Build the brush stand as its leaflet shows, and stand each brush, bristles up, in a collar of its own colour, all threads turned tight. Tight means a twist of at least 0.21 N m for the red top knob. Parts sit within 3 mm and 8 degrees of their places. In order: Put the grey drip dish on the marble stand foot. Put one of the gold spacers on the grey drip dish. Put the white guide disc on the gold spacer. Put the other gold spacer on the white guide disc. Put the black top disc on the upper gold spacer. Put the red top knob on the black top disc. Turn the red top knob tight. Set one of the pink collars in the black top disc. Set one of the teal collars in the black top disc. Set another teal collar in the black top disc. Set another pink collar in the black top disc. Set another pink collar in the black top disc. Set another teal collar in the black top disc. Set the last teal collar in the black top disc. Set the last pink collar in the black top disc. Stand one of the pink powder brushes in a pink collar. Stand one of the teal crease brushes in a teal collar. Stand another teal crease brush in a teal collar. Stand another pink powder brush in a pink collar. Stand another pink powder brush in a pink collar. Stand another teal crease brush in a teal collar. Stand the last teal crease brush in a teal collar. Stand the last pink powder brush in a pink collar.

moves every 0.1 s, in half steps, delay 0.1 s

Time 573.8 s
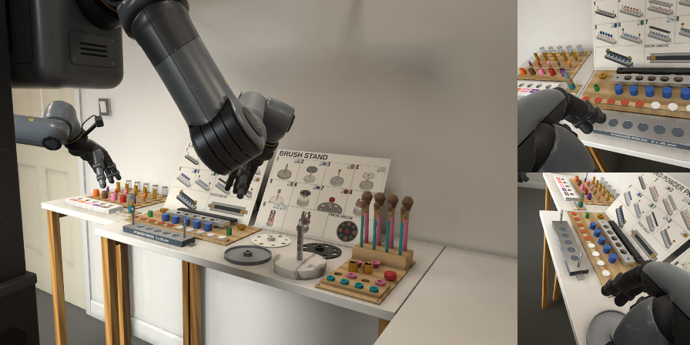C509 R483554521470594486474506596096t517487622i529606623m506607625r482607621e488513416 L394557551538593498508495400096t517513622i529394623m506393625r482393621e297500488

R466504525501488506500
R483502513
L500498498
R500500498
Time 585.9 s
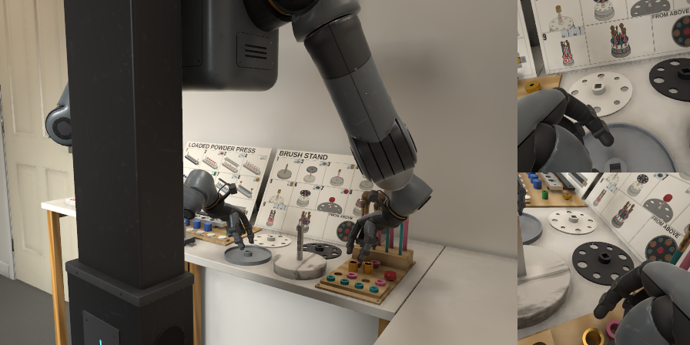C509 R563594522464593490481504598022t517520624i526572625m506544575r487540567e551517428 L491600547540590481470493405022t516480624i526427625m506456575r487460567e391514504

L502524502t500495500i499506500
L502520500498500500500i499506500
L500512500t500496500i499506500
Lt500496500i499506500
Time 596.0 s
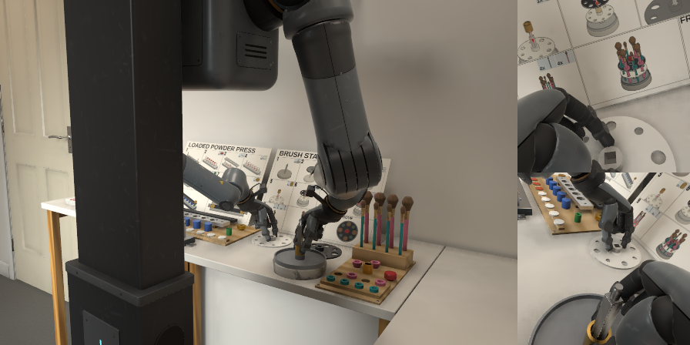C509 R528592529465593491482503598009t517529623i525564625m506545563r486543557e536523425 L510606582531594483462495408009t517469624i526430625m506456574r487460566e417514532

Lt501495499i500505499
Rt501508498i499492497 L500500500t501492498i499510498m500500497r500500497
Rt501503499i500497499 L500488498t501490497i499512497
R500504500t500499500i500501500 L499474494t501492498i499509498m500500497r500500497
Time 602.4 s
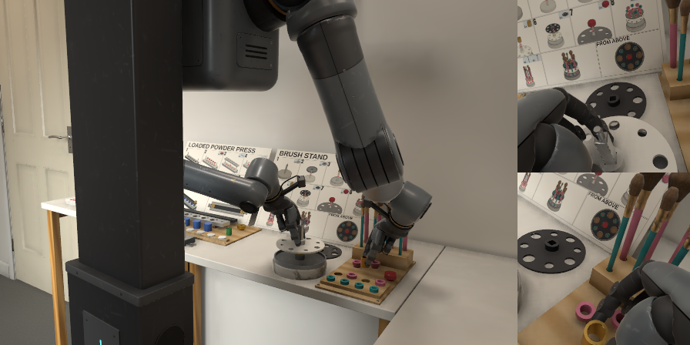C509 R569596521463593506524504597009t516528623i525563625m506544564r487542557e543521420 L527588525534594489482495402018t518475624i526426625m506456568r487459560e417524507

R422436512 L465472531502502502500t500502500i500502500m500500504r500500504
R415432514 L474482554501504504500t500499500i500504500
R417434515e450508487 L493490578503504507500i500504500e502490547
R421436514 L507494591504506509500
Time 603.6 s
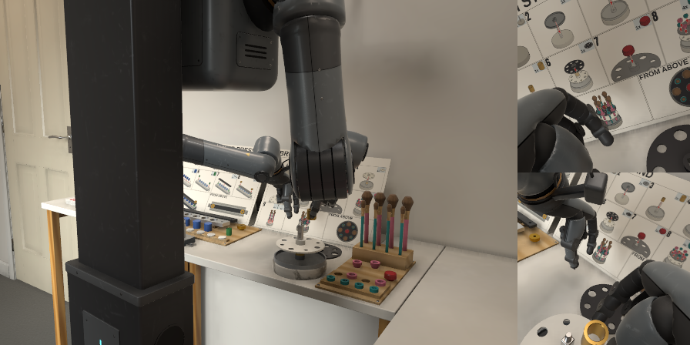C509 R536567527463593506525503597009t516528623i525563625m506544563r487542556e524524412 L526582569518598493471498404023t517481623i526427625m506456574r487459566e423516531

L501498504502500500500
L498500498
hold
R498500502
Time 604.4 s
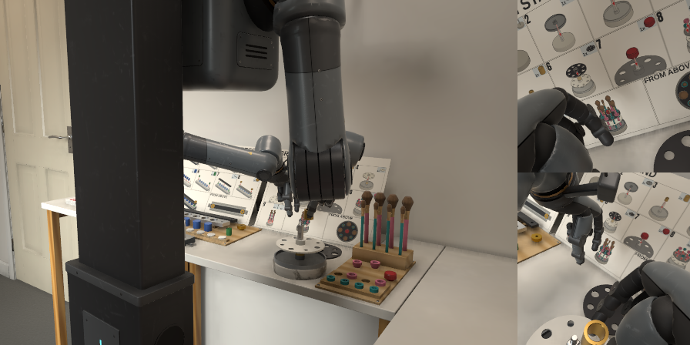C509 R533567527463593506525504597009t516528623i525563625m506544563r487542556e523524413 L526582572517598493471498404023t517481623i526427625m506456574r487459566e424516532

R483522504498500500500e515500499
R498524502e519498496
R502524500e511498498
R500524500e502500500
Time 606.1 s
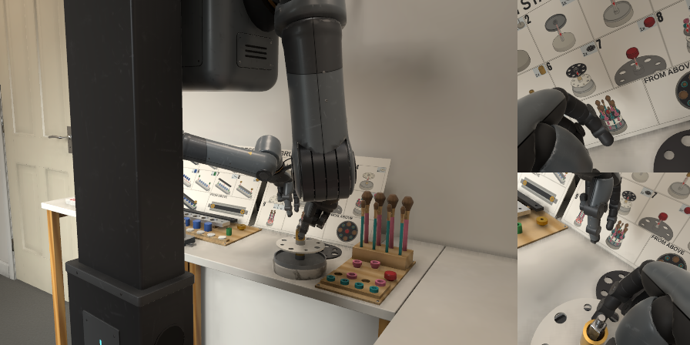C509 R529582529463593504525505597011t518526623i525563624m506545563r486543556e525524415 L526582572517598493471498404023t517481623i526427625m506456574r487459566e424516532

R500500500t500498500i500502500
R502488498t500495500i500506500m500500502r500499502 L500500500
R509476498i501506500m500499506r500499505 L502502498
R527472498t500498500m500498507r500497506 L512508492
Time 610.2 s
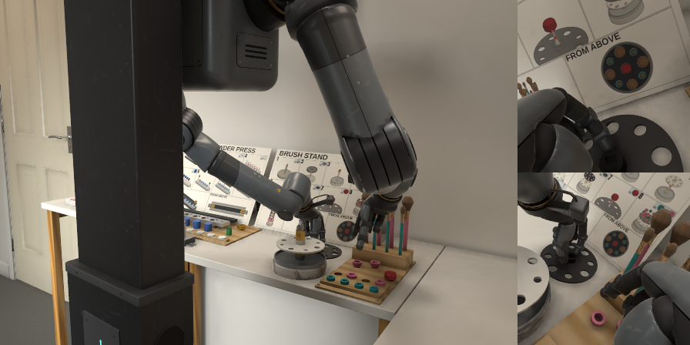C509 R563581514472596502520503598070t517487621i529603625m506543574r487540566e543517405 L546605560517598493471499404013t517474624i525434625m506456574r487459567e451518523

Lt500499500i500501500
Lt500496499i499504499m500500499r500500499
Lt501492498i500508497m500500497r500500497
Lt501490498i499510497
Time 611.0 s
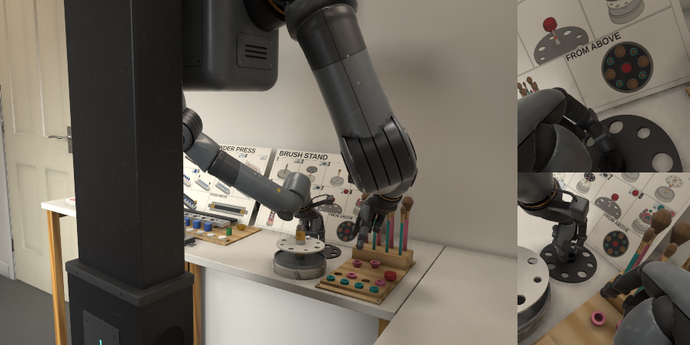C509 R563581514472596502520503598070t517487621i529603624m506543574r487540566e543517405 L546605560517598493471498404009t516472623i525436624m506456570r487459563e451518523

Rt500509502i500498500 L500498500
R509506498501498496500t499515502i499493500 L500488500t503490497m500500497r500500497
R517514496502496492500t500517498i499490500 L498474502
R524518495500494490500t500514493i499490499 L491460504
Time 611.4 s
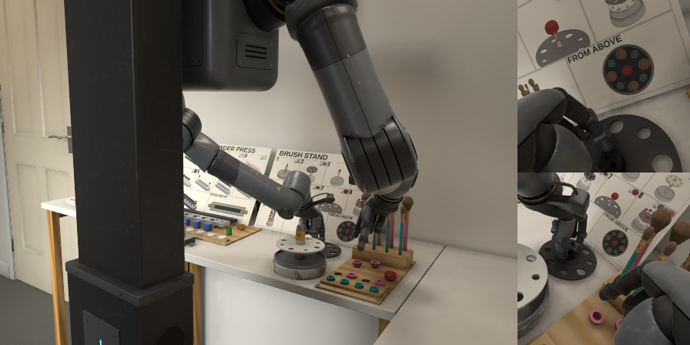C509 R563582514473596502520503598061t517494623i528599626m506543574r487540566e543517405 L546604560517598493471498404009t515472623i525436624m506456567r487459559e450518523

R526520495500494490500t500513486i499490493 L482448508t503491498i499510497m500499498r500499498e455502519
R526520493500494490500t500512487i499488487 L471436510e442500522
R526520493501494488500t500510491i499489485 L461426508
R526520493501494488500t500503496i499490490 L454428494t503491498m500500499r500498499
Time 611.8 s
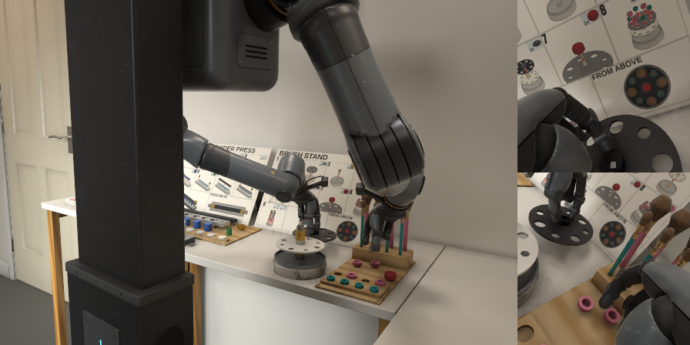C509 R570587512482598501515501599031t517515610i527581616m506543574r487540566e545517406 L541591562517598493471499404010t516472623i525436624m506455564r487458557e441518527

R526520493500494490500t500503499i500497496 L450438477
R526520493500494490500i500497499 L446448458
R526522491501494488500t500503500 L442454445e430500485
R526522491501494488500t500501500 L445458443
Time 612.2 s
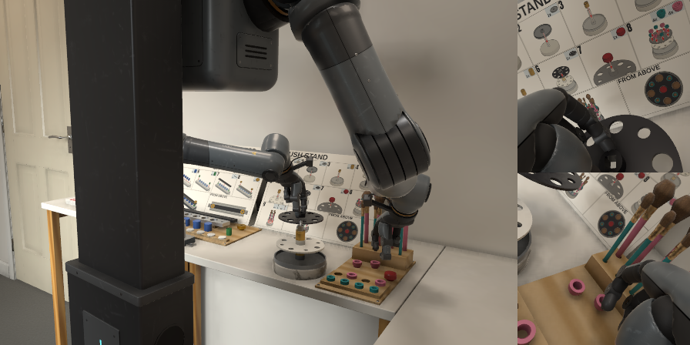C509 R575591511489599501511500599024t517518608i527575609m506543574r487540566e548516407 L531579558517598493471499404010t516472623i525436624m506455564r486457556e426519526

R528520494501494488500i500498500 L448462448
R526518495500494490500i500499500 L460474459
R522518494500496492500 L473484472
R513512497501498494500 L489492485500502500500
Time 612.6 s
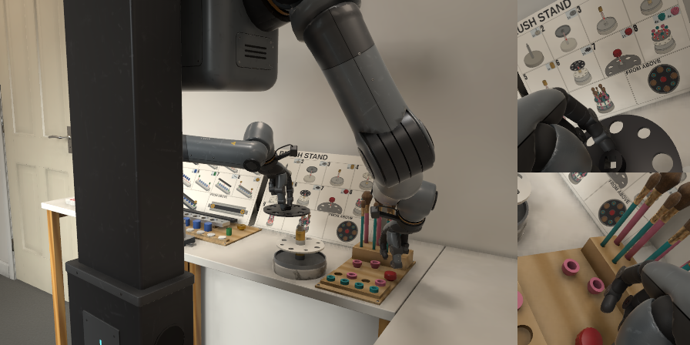C509 R582596509498600501506499600022t517520608i526573609m506543574r487540566e550515408 L519570546517598494471499404010t516472623i525436624m506455564r486457556e413519522

R506504499 L497498495
hold
hold
L507500485500496500500t504490498
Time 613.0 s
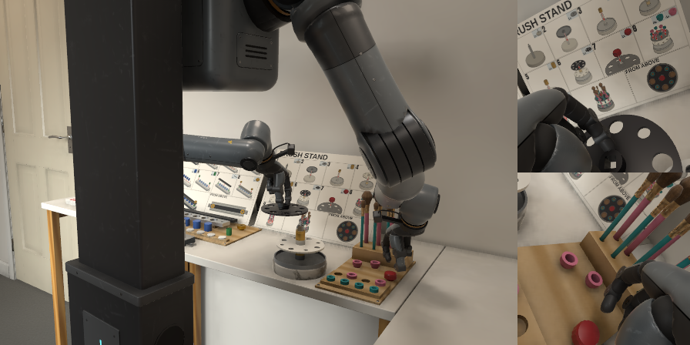C509 R584598509500600501505499600022t517519608i526573609m506543574r487540566e550515408 L518570545517598493470499404010t516472623i525436624m506455564r486457556e411518521

L518500465500492500500
L528500445500490500500e536516475
L535500432498488500500e544518468
L536502430498486500500e547518463
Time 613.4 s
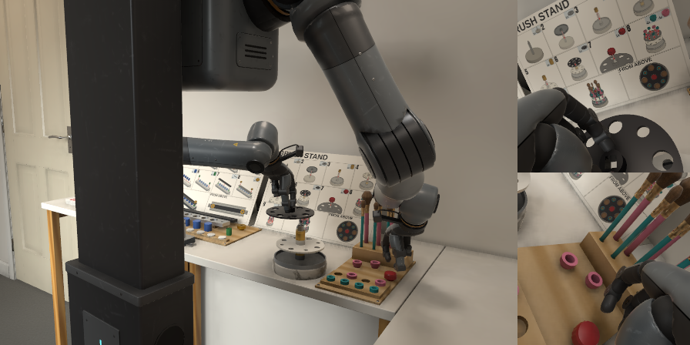C509 R583597509500600501505499600022t517519608i526573609m506543574r487540566e550515408 L521570538517598494475499403010t517472623i525436624m506455564r486457556e416521518

L529504439500488500500
L518514463500492500500
L507524485
L500518498
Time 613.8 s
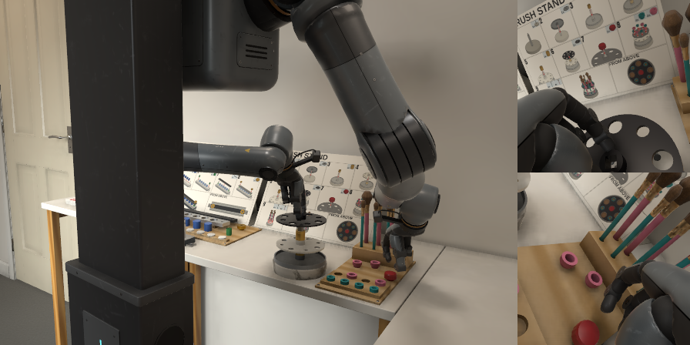C509 R584597509500600501505499600022t517519608i526573609m506543574r487540566e550515408 L528572525518598495484498401010t517472623i525436624m506455564r486457556e424524510

hold
hold
hold
R498510502 L500508500500506500500
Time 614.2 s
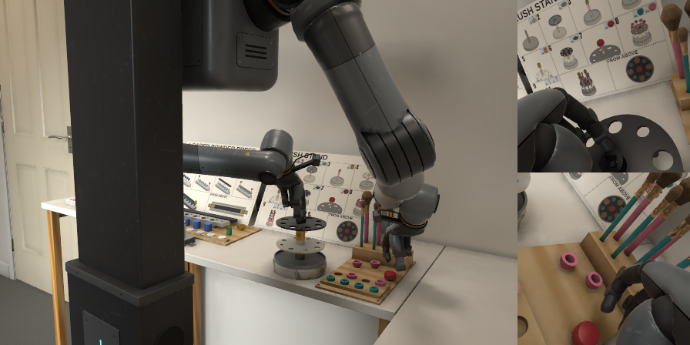C509 R584597509500600501505499600022t517519608i526573609m506543574r487540566e550515408 L528574525518598495484498401010t517472623i525436624m506455564r486457556e424524510

R495520505 L500516502502510500500
R495526505 L498520502
R497526503t500503500i500497500 L500520502
R498524502t500505500i500495500 L500514500
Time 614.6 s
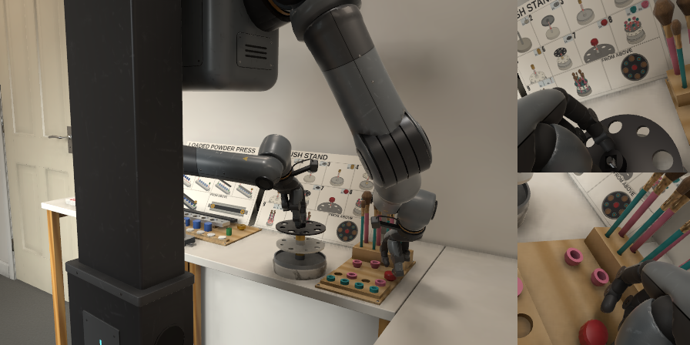C509 R583602510500600501505499600022t517519608i526573609m506543574r487540566e550516411 L528577526517598495479499402010t517472623i525436624m506455564r486457556e423524511

R500520500
Ri500495500
Rt500502500i500495500
R500500500i500495500
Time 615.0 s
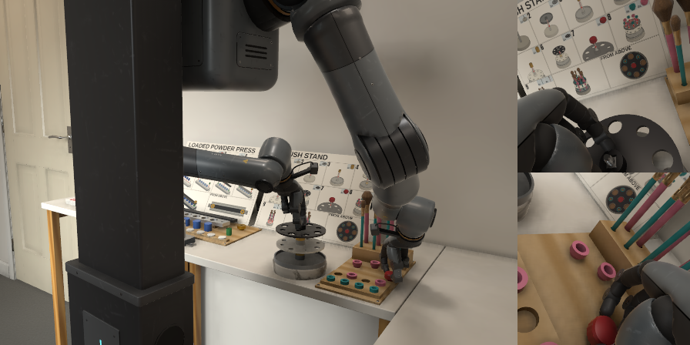C509 R583605510500600501505499600015t517524608i526567609m506543574r487540566e549516413 L528578526517598495480499402010t517472623i525437624m506455564r486457556e423524511

Rt500499499i500499499
Rt501502499i500498499m500500498r500500498
Rt501505498i500496497m500500497r500500497
Ri500496498
Rt500506499i499494498m500500497r500500497
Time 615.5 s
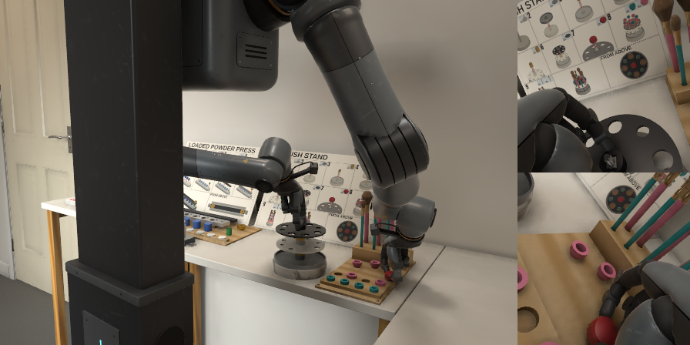C509 R583605510500600501505499600013t518525607i526566608m506544572r487540564e549516413 L528578526517598495480499402010t517472623i525437624m506455564r486457556e423524511

Rm500500497r500500497
Rm500500497
R500498500m500500497r500500497 L500502500t501492498i499507498
R498488502498498500500 Lt501497499i500502499
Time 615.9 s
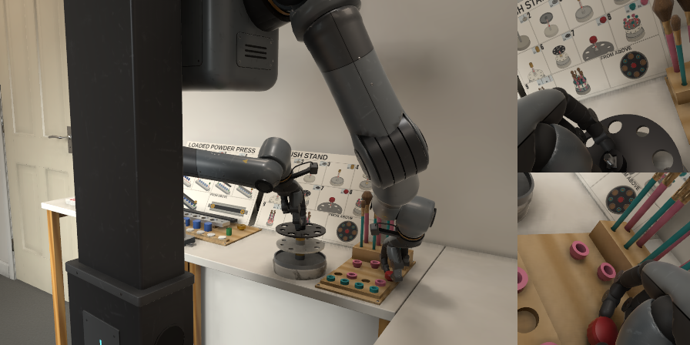C509 R583605510500600501505499600012t517526608i526565609m506544569r487540561e549516413 L528578526517598495479499402010t517472623i525436624m506455564r486457556e423524511

R493474503498492500500m500500497r500501497 L500504500t500501500i500499500
R478462509500472500500 Lt500502500i500499500
R456454515500450500500e546472494 Lt500502500i500498500
R440446522500430500500m500501498r500501499e558466508 Lt500503500i500498500
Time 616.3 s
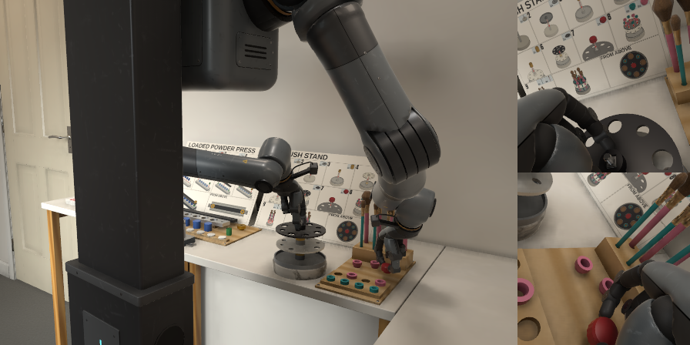C509 R579599511501600501490499600012t516526608i526565609m506544566r487541558e552514411 L528578526518598495479499402012t517473623i525435625m506455564r486457556e423524511

R427440527500418502500e562462526 L500502500t500506500i500494500m500500502r500501502
R420436528500410502500e556466543 L500488502t500507500i501493500m500501505r500502506
R420438528500410502500t502505498m500501499r500501499 L498474502502502498500t500506501m500500506r500503506
R420436528500410502500 L484470501509510496500t500502500i500498500m500500506r500502506
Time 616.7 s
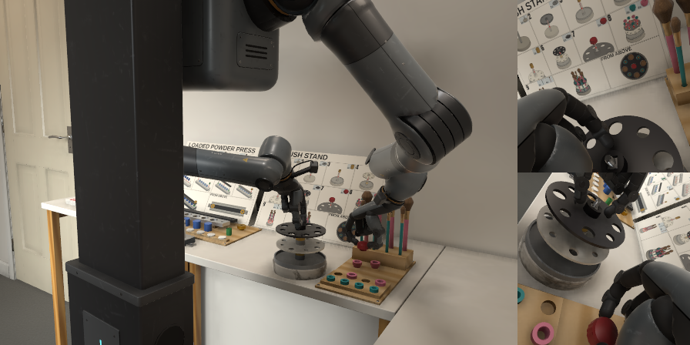C509 R563586516501600501434500576013t517526608i526565609m506545564r487542557e564507415 L528576526518598495479499402020t517479623i526429624m506456567r487458560e423524511

R420434528500410502500 L467476499518518492500m500500506r500501505e446486525
R418434527500410502500 L449488499530528486500t500499500r500500504e421474536
R418436527498410502500 L437500499536536483500t500499500m500500503e407462541
R420444528498410502500 L433508498539540482500
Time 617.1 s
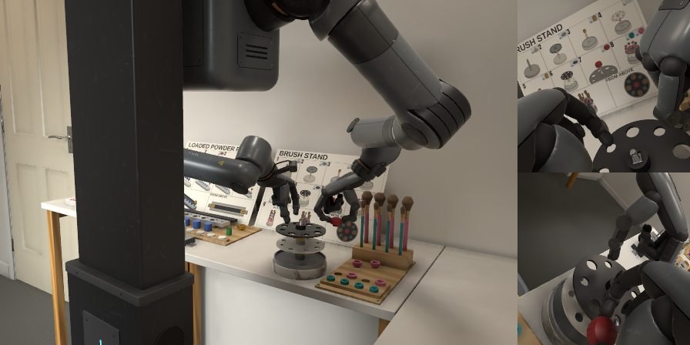C509 R547572521501600501402501517013t517526608i526566609m506545563r486543556e571503431 L520572526526596509464518408022t517480623i526428624m506456574r487460566e412520516

R422458528500410502500 L435512498539540482500m500500501r500500501
R427492527500410500500 L439520497538540484500
R436524521498410500500 L449528497534536485500
R456526513498404500500 L464528498525528487500
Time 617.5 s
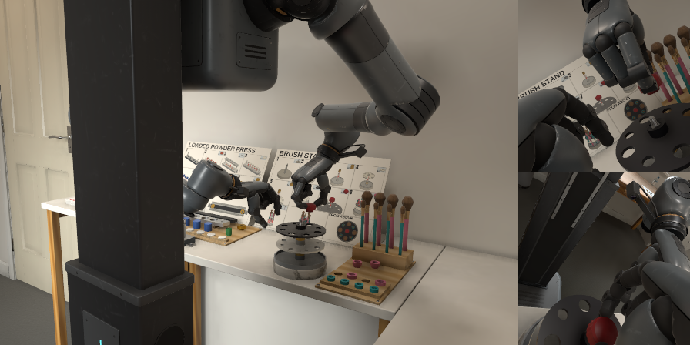C509 R531567527501600501413501451013t517526608i526566609m506545563r486543556e568500454 L506575527543587526445548432021t517479623i526428624m506456575r487460567e396510524

R478516506500400500500 L477524501516520491500
R492506498500400500500 L490512500509510496500
R497500495500398500500e482460557
R497498495502400500500e494442558 L500500498
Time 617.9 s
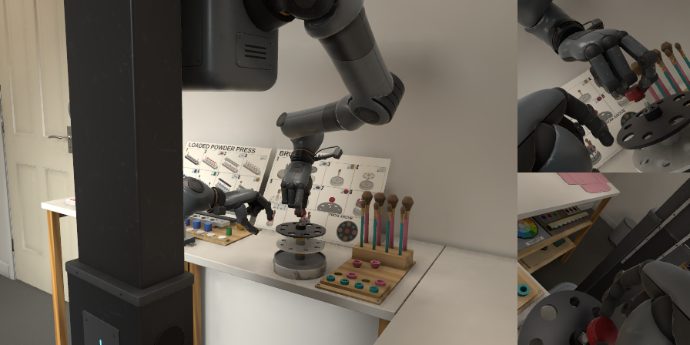C509 R526570528501600500470501404013t517526608i526566609m506545563r486543556e559496472 L502579527551581529440558445021t517479623i526428624m506456575r487460567e394507529

R499498496500410500500e498442549
R498500498500430500500e498454536
R498500498500454500500
R500500498500476500500
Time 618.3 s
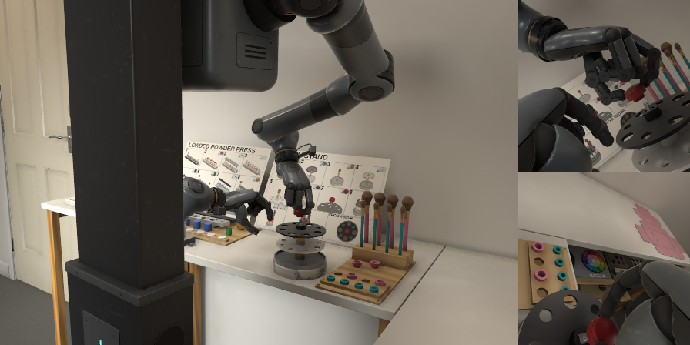C509 R527570527502600501527500404013t517526608i526566609m506545563r486543556e558485482 L502579527551581529440558445021t517479623i526428624m506456575r487460567e394507529

hold
hold
hold
R502504500500500502500
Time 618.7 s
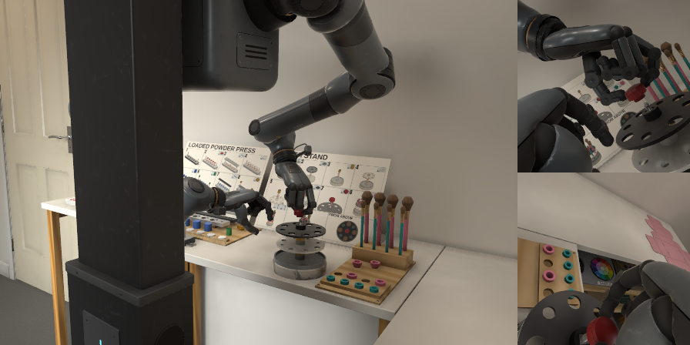C509 R527570527502600501537500407013t517526608i526566609m506545563r486543556e558484483 L503579527551581529440558445021t517479623i526428624m506456575r487460567e394507529

R504508499501500504500
R507512497
R504512499502500502500
R500512498
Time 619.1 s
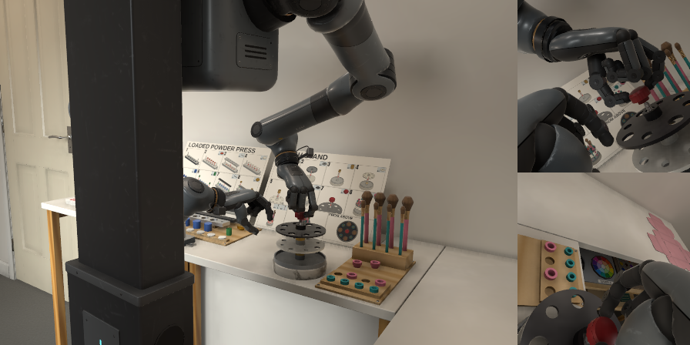C509 R528572527500600501537501407013t517526608i526566609m506545563r486543556e558484482 L502579527551581529440558445021t517479623i526428624m506456575r487460567e394507529

R500512500
R500508500
R500502500500508500500
R498500500500546500500
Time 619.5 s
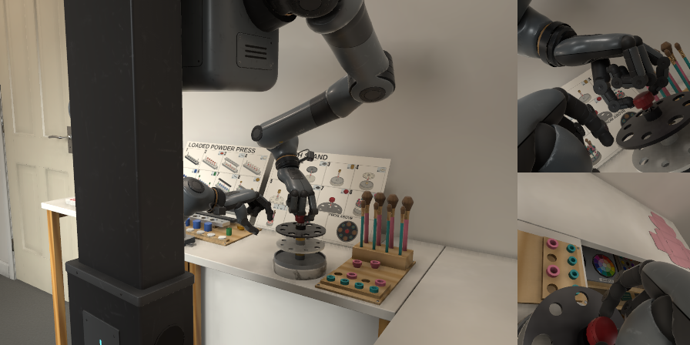C509 R528574527499600501536502407013t517526608i526566609m506545563r486543556e558485482 L502579527551581529440558445021t517479623i526428624m506456575r487460567e394507529

R498500502500588500500
R498500502500606502500e523516470
R500500502500608502500
R500500502500608500500
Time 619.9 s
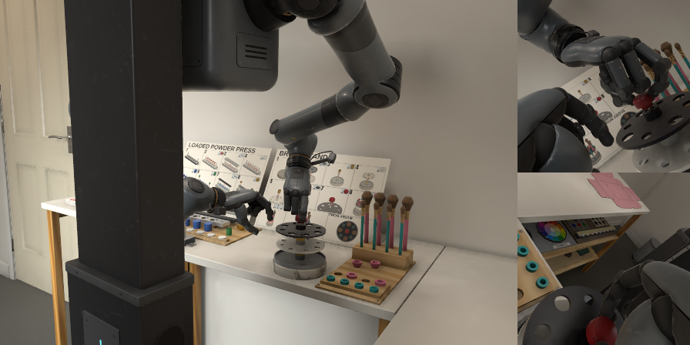C509 R527574527499600503473502404013t517526608i526566609m506545563r486543556e560488478 L503579527551581529440558445021t517479623i526428624m506456575r487460567e394507529

R500500502500608500500
R500500500500608500500e547514424
R500500500500608500500
R500500500500608500500t501505498
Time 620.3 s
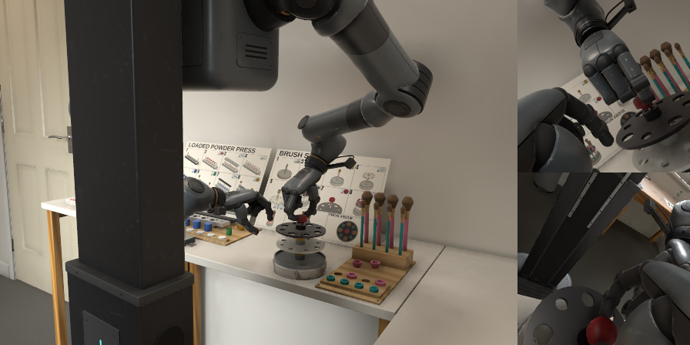C509 R527575527502600503416503446013t517526608i526566609m506545563r486543556e569492464 L503579527551581529440558445021t517479623i526428624m506456575r487460567e394507529

R500500500502606500500
R500500500502608500500
R500502500500608500500
R500500500500608500500
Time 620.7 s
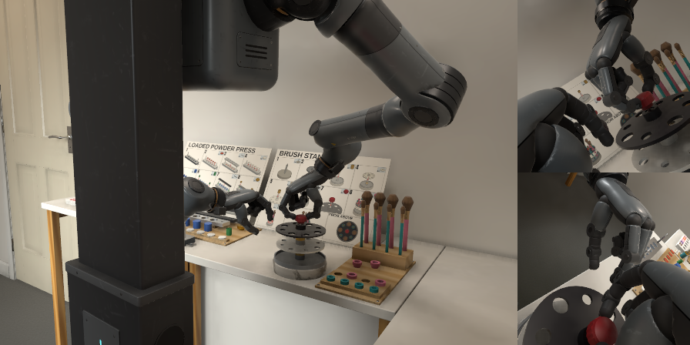C509 R527575528503600502406503535013t517526608i526566609m506545563r486543556e575496444 L503579527551581529440558445021t517479623i526428624m506456575r487460567e394507529

R498500500502604498500
R498500500502604498500
R498500500502606498500
R498500500500610498500
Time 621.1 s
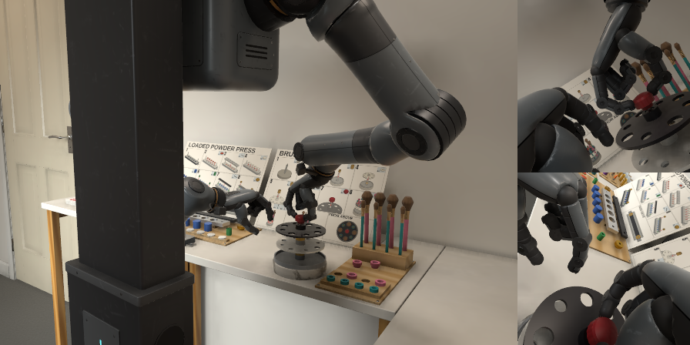C509 R527574528503600500451502587013t517526608i526565609m506545563r486543556e566507424 L503579527551581529440558445021t517479623i526428624m506456575r487460567e394507529

R498500500500610498500
R500500500501610496500
R500500500499610496500e357536516
R498500500498610498500e413520545
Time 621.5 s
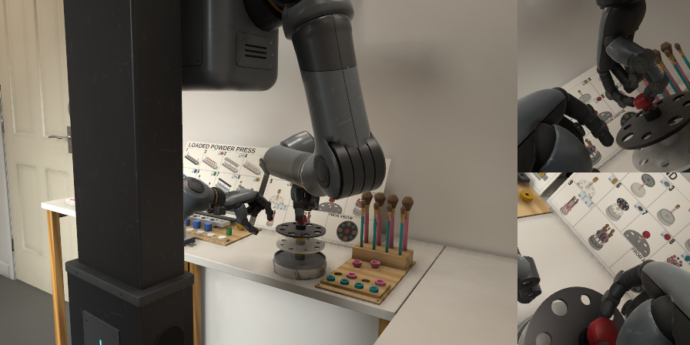C509 R527574528501600499541501591013t516526608i526565609m506545563r486543556e534522415 L502579527551581529440558445021t517479623i526428624m506456575r487460567e394507529

R498500500498610498500e471510567
R500500500498608498500e484504583
R500500500498606498500t502503499e456500583
R498500500498574498500t501501499i500498499
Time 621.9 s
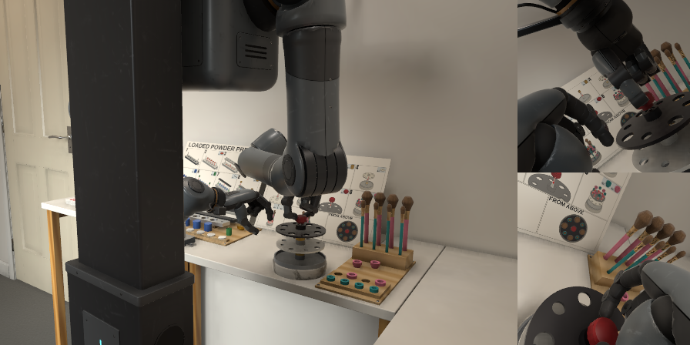C509 R527573528498600500595502532013t516526607i526565609m506545563r486543556e523525428 L503579527551581529440558445021t517479623i526428624m506456575r487460567e394507529

R498500500497536497500t500500499i500501500
Rt500499500i500502500
R500498500498502500500t500497500i500502500
Rt500497501i500502500
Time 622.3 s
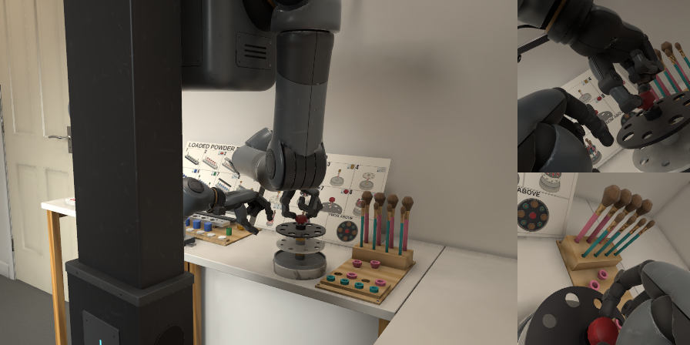C509 R527573528499600499600501507014t516525607i526567609m506545563r486543556e516525436 L502579527551581529440558445021t517479623i526428624m506456575r487460567e394507529

R498500500t500495500i500504500
Rt500497500m500499503r500499503
Ri500503500m500498507r500499505
R500500500500480500500m500498507r500499505
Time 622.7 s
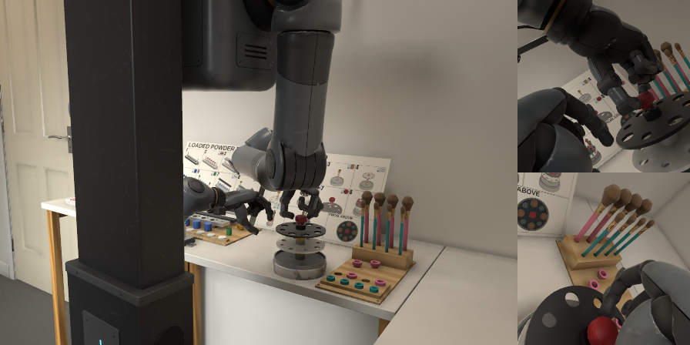C509 R527573528499600499600501507020t516521607i526571609m506545565r487542558e516525436 L502579527551581529440558445021t517479623i526428624m506456575r487460567e394507529

R502500500502440500500t501500501m500499507r500499506
R504500499502412500500m500500505r500499505e597496439
R502500498502400500500t501500500r500499504
R502500500502396500500m500501502e613474449
